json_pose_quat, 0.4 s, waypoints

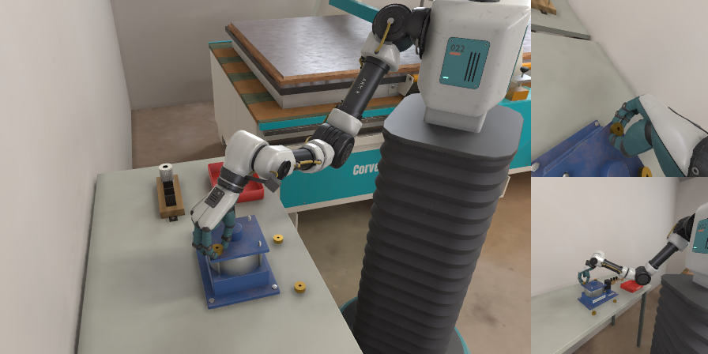R 578 -348 140, 0 0 -100, 96 -27 0, 17, tips 17 31 124, 25 62 125, 6 63 125, -9 40 58, -21 40 52. Base. Camera 1114 103 754, -72 -44 -53, -52 86 -1
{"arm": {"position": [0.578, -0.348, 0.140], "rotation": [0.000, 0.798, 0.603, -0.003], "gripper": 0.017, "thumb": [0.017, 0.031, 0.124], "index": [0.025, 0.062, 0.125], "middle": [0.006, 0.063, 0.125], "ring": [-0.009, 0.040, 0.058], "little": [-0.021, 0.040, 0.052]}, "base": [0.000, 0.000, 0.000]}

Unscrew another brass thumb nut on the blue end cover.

{"arm": {"position": [0.579, -0.348, 0.140], "rotation": [-0.003, 0.471, 0.882, 0.000], "gripper": 0.002, "thumb": [0.017, 0.062, 0.111], "index": [0.022, 0.048, 0.119], "middle": [0.006, 0.049, 0.118], "ring": [-0.010, 0.041, 0.057]}}
